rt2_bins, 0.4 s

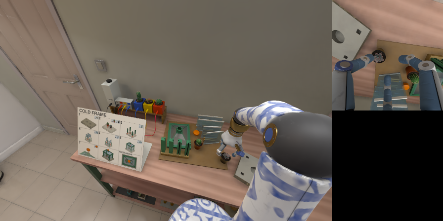R 455 -41 135, -1 0 -100, 28 96 -1, 62, tips 0 -44 146, 32 18 146, -32 18 146. Base. Camera 22 173 722, 74 19 -64, 25 -97 0

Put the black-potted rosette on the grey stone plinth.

0 139 108 110 128 128 120 134 128 122 129 141 137 132 115 137 132 128 128 128
